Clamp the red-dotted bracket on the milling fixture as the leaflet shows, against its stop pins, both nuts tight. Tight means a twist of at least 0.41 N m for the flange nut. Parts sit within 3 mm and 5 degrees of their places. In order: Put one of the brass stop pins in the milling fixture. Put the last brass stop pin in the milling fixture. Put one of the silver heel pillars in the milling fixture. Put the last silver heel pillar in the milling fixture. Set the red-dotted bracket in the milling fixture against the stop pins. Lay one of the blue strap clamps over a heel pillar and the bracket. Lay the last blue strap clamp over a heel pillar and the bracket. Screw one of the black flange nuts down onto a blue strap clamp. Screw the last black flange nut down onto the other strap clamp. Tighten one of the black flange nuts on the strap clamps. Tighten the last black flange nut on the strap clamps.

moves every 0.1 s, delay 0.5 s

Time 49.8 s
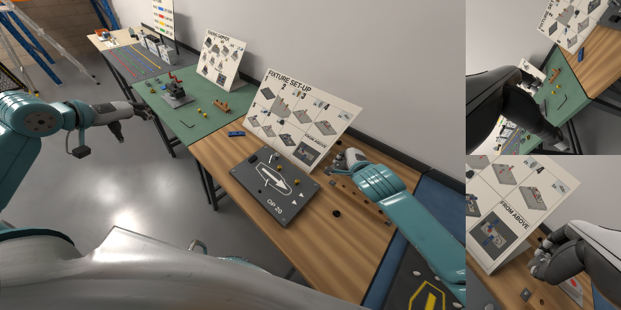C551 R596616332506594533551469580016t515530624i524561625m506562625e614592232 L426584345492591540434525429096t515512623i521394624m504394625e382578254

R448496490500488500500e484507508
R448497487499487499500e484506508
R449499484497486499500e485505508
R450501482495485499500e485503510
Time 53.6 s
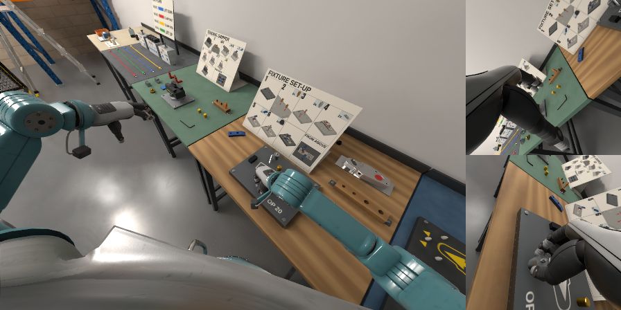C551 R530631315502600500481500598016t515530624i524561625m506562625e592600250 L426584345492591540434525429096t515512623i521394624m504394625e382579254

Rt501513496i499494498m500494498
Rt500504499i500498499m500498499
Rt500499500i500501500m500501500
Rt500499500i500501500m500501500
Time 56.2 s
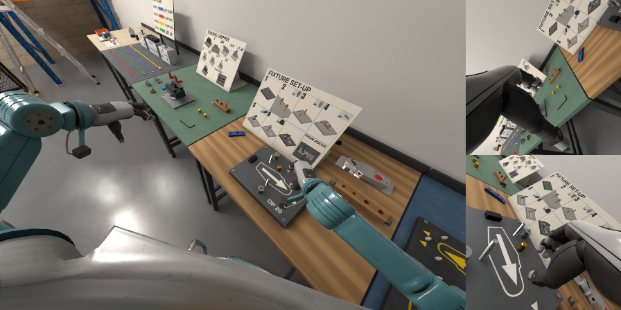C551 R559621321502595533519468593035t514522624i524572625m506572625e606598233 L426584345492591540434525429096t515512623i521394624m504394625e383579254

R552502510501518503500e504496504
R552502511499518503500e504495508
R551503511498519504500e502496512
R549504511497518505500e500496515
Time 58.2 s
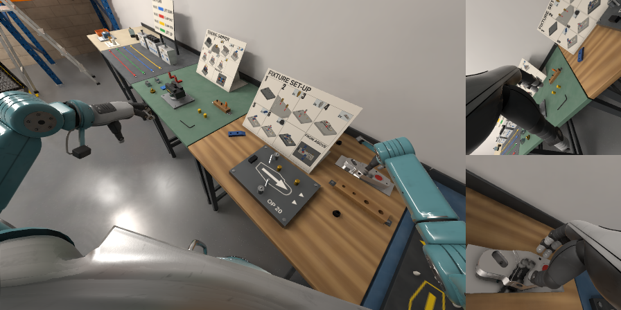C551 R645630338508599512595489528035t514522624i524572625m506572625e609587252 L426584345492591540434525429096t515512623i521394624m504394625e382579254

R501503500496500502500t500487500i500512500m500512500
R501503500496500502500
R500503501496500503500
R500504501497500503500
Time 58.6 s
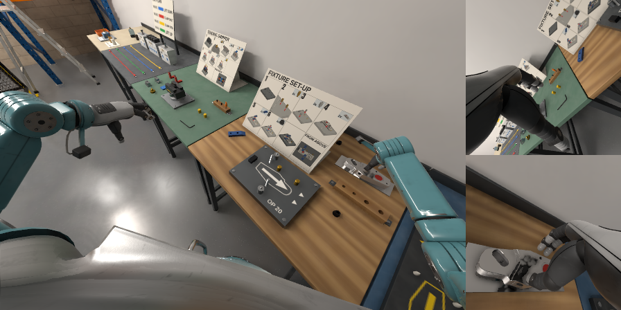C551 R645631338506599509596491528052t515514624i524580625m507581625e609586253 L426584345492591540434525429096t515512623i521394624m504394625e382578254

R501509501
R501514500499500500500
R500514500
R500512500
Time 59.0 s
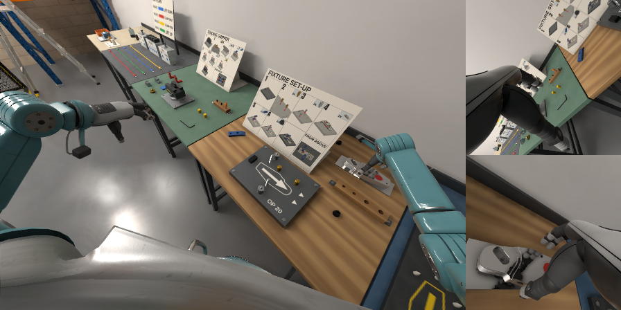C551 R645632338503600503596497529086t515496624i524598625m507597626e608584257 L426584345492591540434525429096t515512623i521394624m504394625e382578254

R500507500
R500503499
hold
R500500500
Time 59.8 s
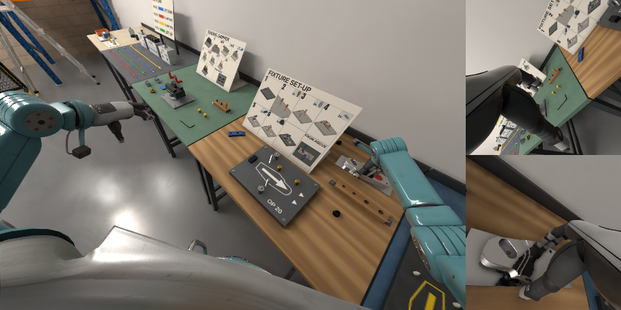C551 R645639338500600500596500529087t515495624i524598625m507598626e605584259 L426584345492591540434525429096t515512623i521394624m504394625e382578254

Rt500503500i500488500m500501500
Ri499500500m500500499
Rt501517500i499494500m500492499
Rt502533496i499487499m499484498
R500498500t503543492i499480498m499479497
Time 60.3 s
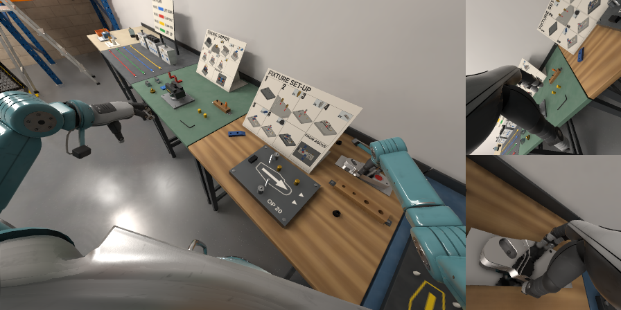C551 R645639338500600500596500529071t515504624i524590625m507591626e606584259 L426584345492591540434525429096t515512623i521394624m504394625e382578254

R500489500
R499478498500499500500t504541491i498479497m499478496
R490473492501493500500e515501481
R480474483501487500500
R475479478500483500500
R473483477500482500500
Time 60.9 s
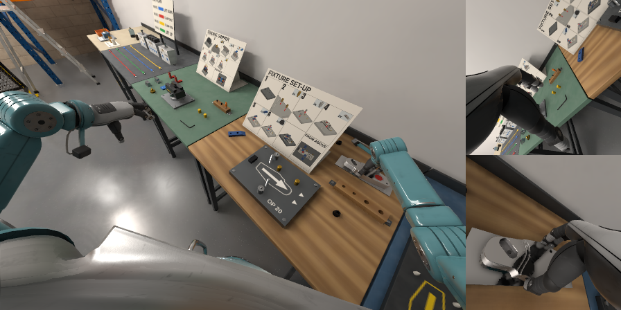C551 R645639338500600500596500529065t514508624i524586625m507591625e606584259 L426584345492591540434525429096t515512623i521394624m504394625e382579254

R472486476499481500500
R473486476499481500500
R473487476500481501500
R473487477500481501500
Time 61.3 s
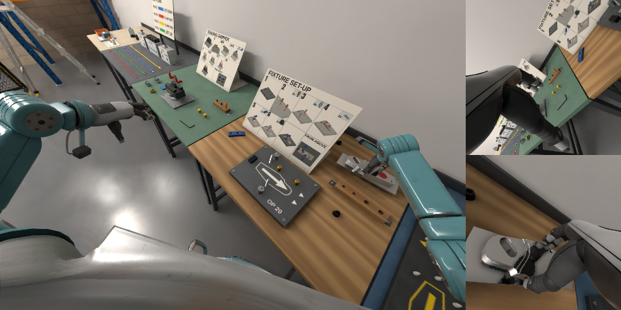C551 R641631334500600500592500538065t516508625i524586625m506590625e611586251 L426584345492591540434525429096t515512623i521394624m504394625e382579254

R473488478500482501500
R473488480500482501500
R474489482500481500500
R475490484500481500500t501541491e512487482
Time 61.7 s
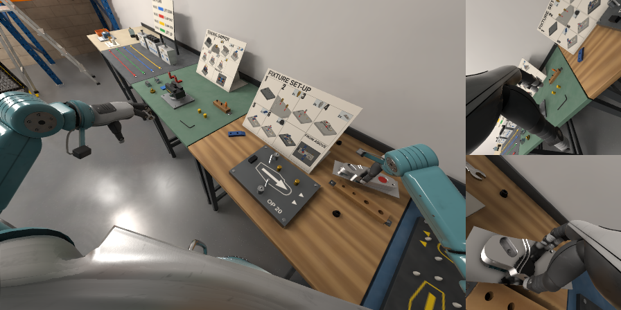C551 R629625324501600500578499562065t516508625i524586625m506590625e617587236 L426585345492591540434525429096t515512623i521394624m504394625e382579254

R475491486500482501500e511487485
R476492488500482501500e508488488
R477492490500481500500e507489491
R477493491500481500500e506490493
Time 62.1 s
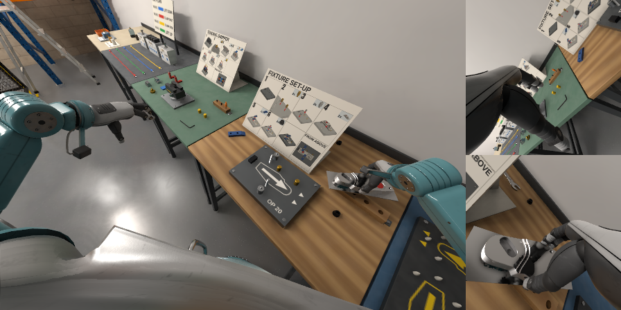C551 R617621315500600500559500581065t516508625i524586625m506590625e622585224 L426585345492591540434525429096t515512623i521394624m504394625e382579254

R477494492500482500500e506491495
R478494493500482500500
R478494495500482501500
R478494496500481501500
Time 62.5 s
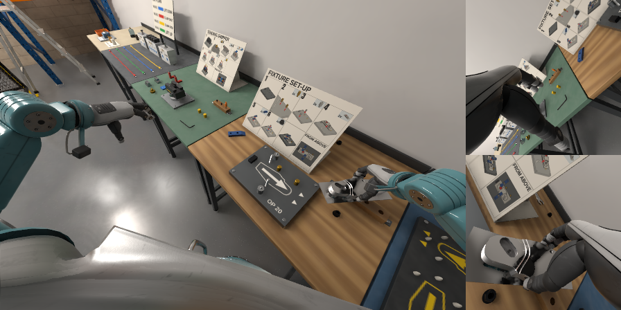C551 R607617308500600500534500594065t516508625i524585625m506590625e626580218 L426584345492591540434525429096t515512623i521394624m504394625e382578254

R478495496500481500500
R479495497500482500500
R479495498500482501500
R479496499500482501500
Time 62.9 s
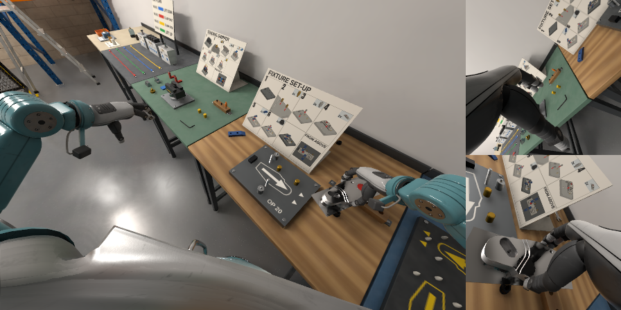C551 R597615305501600500507500600065t515508625i524585625m506590625e628576215 L426584345492591540434525429096t515512623i521394624m504394625e382579254

R479496500500482500500
R479496501500482500500
R480496502500481500500
R480497502500481500500
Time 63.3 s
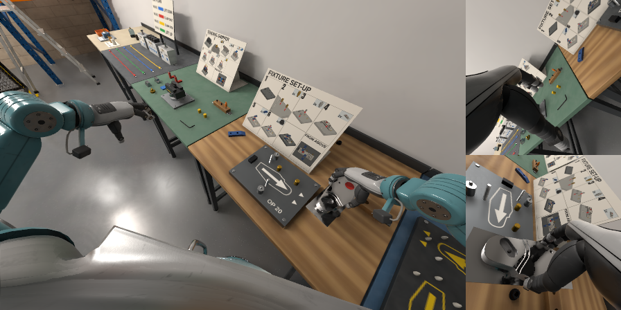C551 R588614303500600500479500598065t515508625i524585625m506590625e629575217 L426584345492591540434525429096t515512623i521394624m504394625e382578254

R480497503500482500500
R481497504500482500500t501541491m500479497
R481497506500482501500
R481497507500482501500
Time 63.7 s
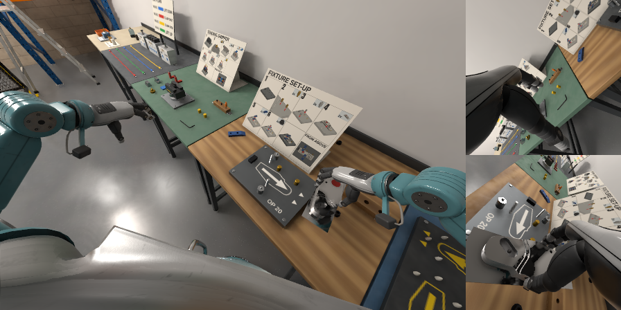C551 R579613303500600500453500588065t515508625i524585625m506590625e628576221 L426584345492591540434525429096t515512623i521394624m504394625e382578254

R482497509500482500500
R483498511500482500500
R483499513500482500500
R483499515500482500500
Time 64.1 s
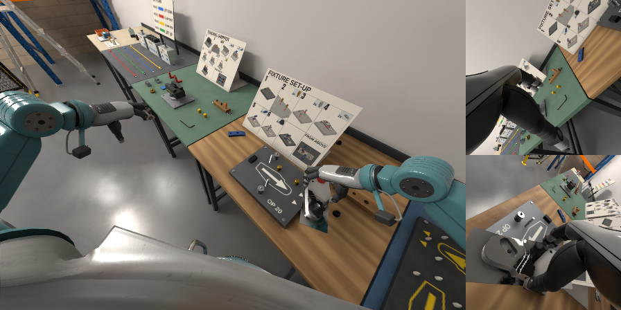C551 R570613304500600500430500572065t515508625i524585625m506590625e626578229 L426584345492591540434525429096t515512623i521394624m504394625e382578254

R484499518500482500500
R485500519500482500500
R485500520500481500500
R485500520501481500500
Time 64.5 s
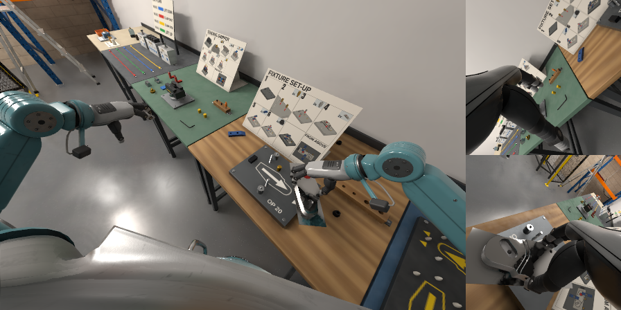C551 R562612308500600500413500550065t514508625i524585625m507590625e621581239 L426584345492591540434525429096t515512623i521394624m504394625e382578254

R485500520501482500500
R485501519500482500500
R485501518500483500500
R487502517501485499500
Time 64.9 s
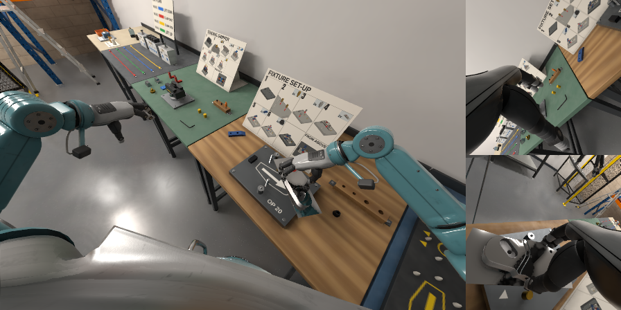C551 R556613315500600500403500525065t514508625i524585625m507590625e614581253 L426584345491591540434525429096t515512623i521394624m504394625e382578254

R490504513501488499500
R493506509500492500500
R497504504500496500500
Rt503540491
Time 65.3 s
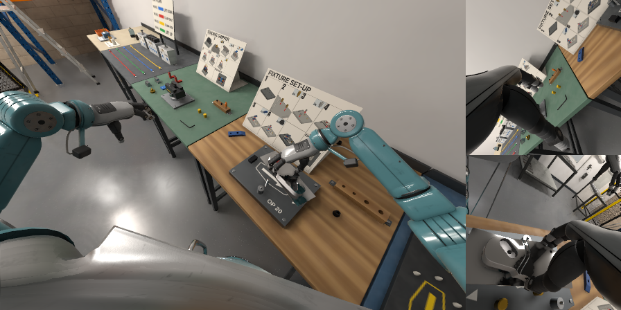C551 R549614324499600500400499497065t514508625i524585625m507590625e603579266 L426584345491591540434525429096t515512623i521394624m504394625e382578254

hold
hold
R499500500500500500500
R499502500499499500500
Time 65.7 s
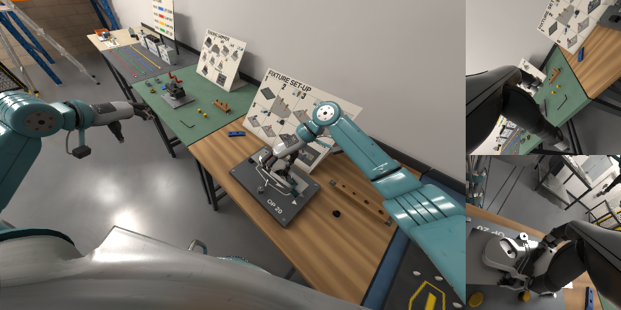C551 R545617330500600500402500478065t514508625i524585625m507590625e594576274 L426584345492591540434525429096t515512623i521394624m504394625e382578254

R500507500
R500511500
R500514500
R500514500t504541491
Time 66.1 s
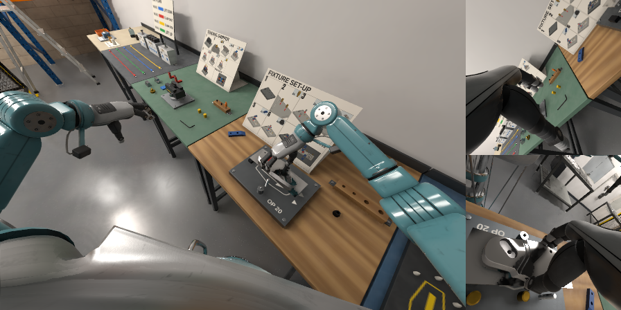C551 R544617330500600500403500477065t514508625i524585625m507590625e594576275 L426584345492591540434525429096t515512623i521394624m504394625e382578254

R500514500
R500514500
R500512499
R500510499
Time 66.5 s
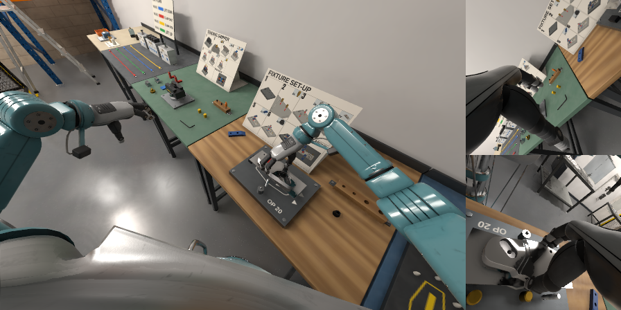C551 R544621330500600499403500476065t514508625i524585625m507590625e593577275 L426584345492591540434525429096t515512623i521394624m504394625e382578254

R500507500
R500504501
R500501502
R500500502500499500500
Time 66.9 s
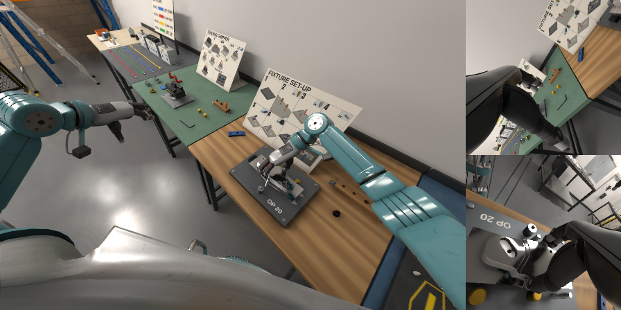C551 R544628330500600499403500476065t515508625i524585625m507590625e591579274 L426584345492591540434525429096t515512623i521394624m504394625e382578254

R500499503
R500499503
R500501502
R500502501
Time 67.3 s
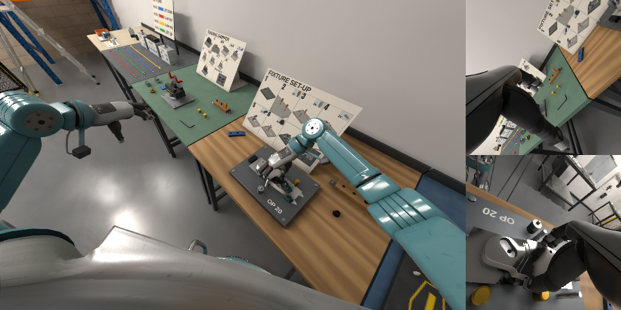C551 R544632330500600499403500476065t515508625i524585625m507590625e590580274 L426584345492591540434525429096t515512623i521394624m504394625e382578254

hold
hold
R501500501500499501500
R501499500
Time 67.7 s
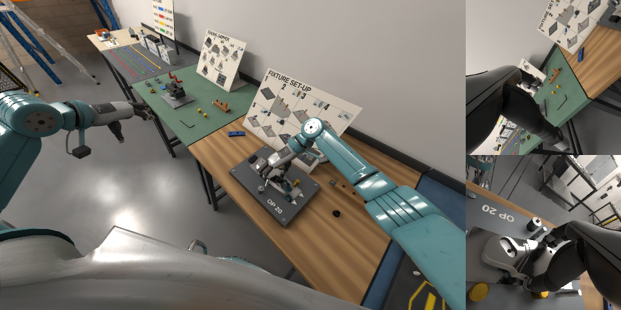C551 R544633332500600499403500475065t516508625i524585625m507590625e588579275 L426584345492591540434525429096t515512623i521394624m504394625e382578254

R501499500500499500500
R501499500500499500500
R501500500t501540490
R501502500
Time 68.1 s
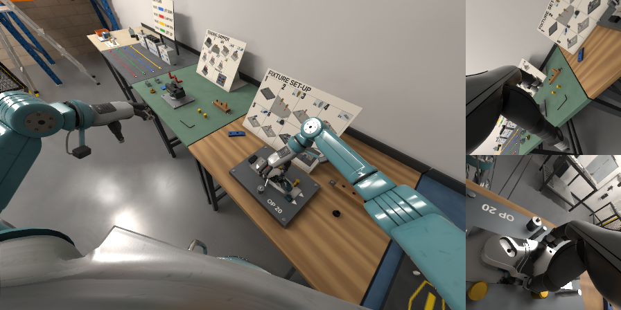C551 R544633332500600500403500475065t516508625i524585625m507590625e588579275 L426584345492591540434525429096t515512623i521394624m504394625e382579254

hold
hold
R500498500
hold
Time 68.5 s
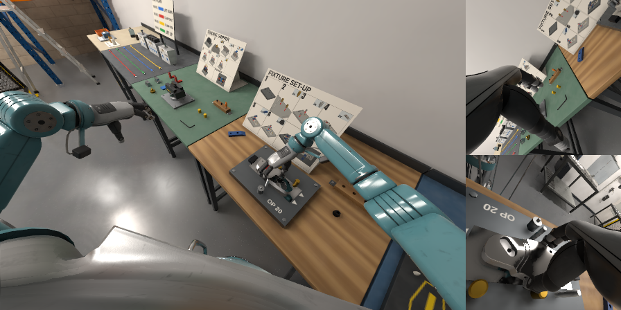C551 R545633332500600500404500473065t516508625i524586625m506590625e588579275 L426584345492591540434525429096t515512623i521394624m504394625e382579254

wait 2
R500500500t500534494i499482499m500482498
Rt500515499i499492500m500492500
Rt500499500i500501500m500501500
Rt500499500i500501500
Rt500499500i500502500m500501500
Rt500499500i500502500m500502500
Rt500496500i500504500m500504500
Rt499492500i500507500m500508500
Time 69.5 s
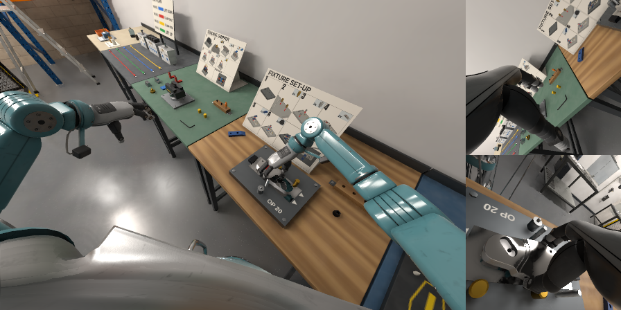C551 R545633332500600500404500473065t516508624i524586625m507590626e588579275 L426584345492591540434525429096t515512623i521394624m504394625e382579254

Rt499495500i500504500m500505500
Rt499498500i500501500m500501500
Rt500501500m500497500
Rt500502500i500499500m500496500
Rm500495500
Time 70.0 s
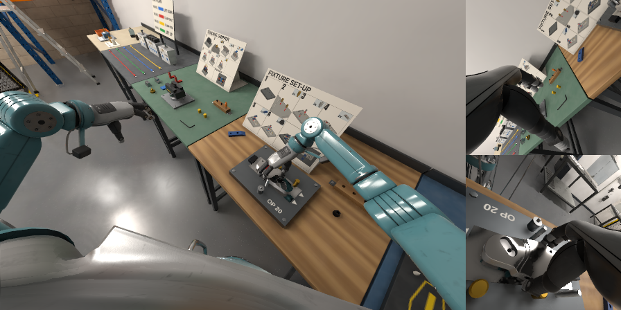C551 R545633332500600500404500473073t516504624i524590625m507594626e588579275 L426584345492591540434525429096t515512623i521394624m504394625e382578254

hold
hold
R500489501
R501475500
R505463495500502500500
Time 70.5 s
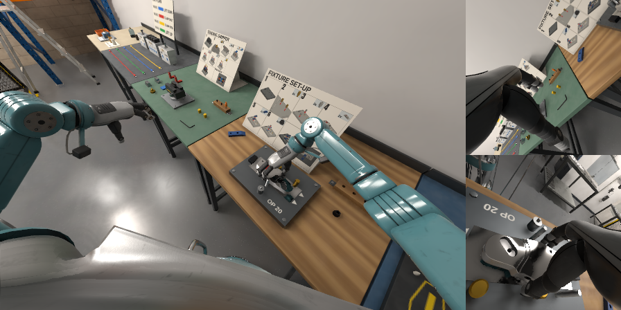C551 R545633332500600500404500473080t516500624i524593625m507596626e588579275 L426584345492591540434525429096t515512623i521394624m504394625e382578254

R509455489501505499500
R513452484501508499500
R514452482501510499500
R514452481501510499500
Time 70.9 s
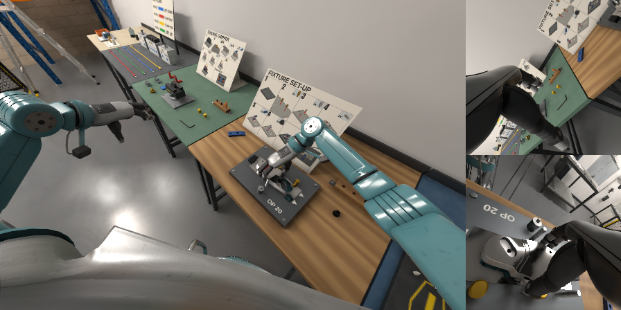C551 R544631332500600500404500473077t516501624i524593625m507593626e588579275 L426584345492591540434525429096t515512623i521394624m504394625e382578254

R515452480502510499500
R515453480502510499500
R515454480501510499500e523482490
R516454480501511499500
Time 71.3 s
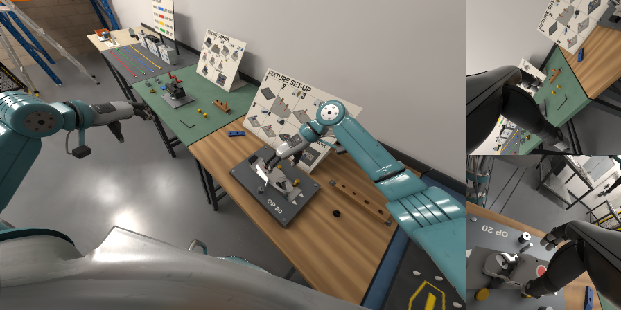C551 R548613328501600502402501480077t516501624i524593625m507593626e598576272 L426584345492591540434525429096t515512623i521394624m504394625e382579254

R518454479502512499500
R520456479503513499500
R523458478503514499500
R526461478503515499500
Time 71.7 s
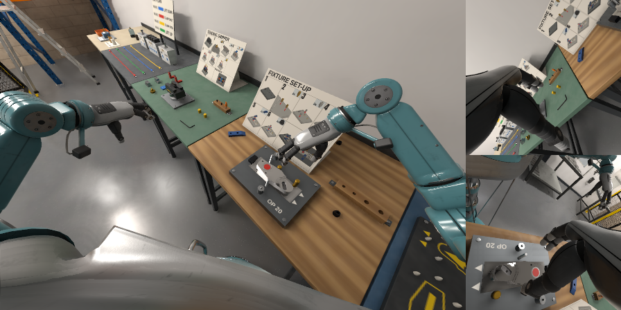C551 R554592319503600505400504496077t516501624i524593625m507593626e609572266 L426584345492591540434525429096t515512623i521394624m504394625e382579254

R528465478504517499500
R530473479505518499500
R531479481505517499500
R531484483505517499500
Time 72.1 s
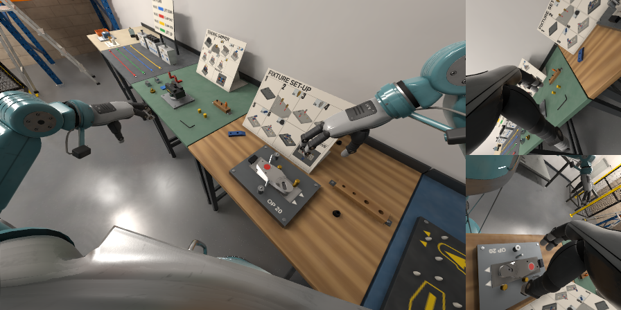C551 R562572311506599508401505514077t516501624i524593625m507593626e619563261 L426584345492591540434525429096t515512623i521394624m504394625e382578254

R531488484505518499500
R531494485506518500500
R531498486506517500500
R526501489505514500500
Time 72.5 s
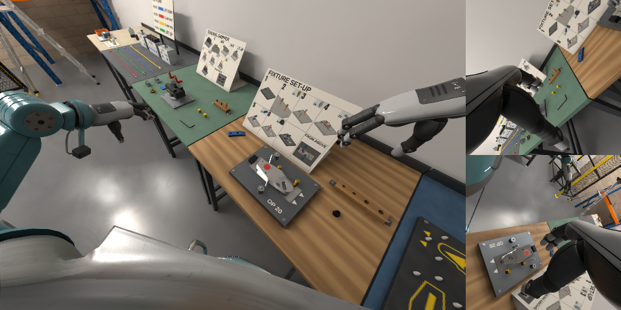C551 R575557301511599513408505538077t516501624i524593625m507593626e629555250 L426584345492591540434525429096t515512623i521394624m504394625e382578254

R519503493503510500500
R515505496503508500500
R515505496503507501500e500488465
R515505496503507500500e499497474
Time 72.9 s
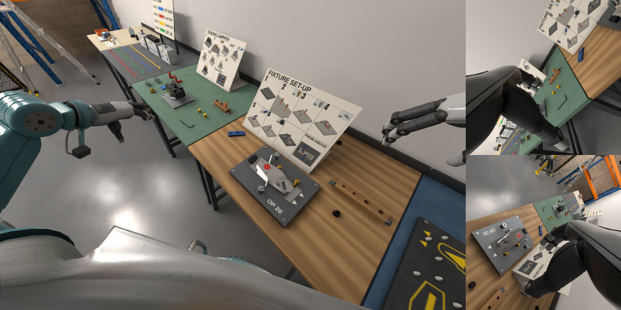C551 R588552294515597518421501562077t516501624i524593625m507593626e636551232 L426584345492591540434525429096t515512623i521394624m504394625e382579254

R516509497503508500500
R518514498504509500500
R520517498504510501500
R525524499505512501500
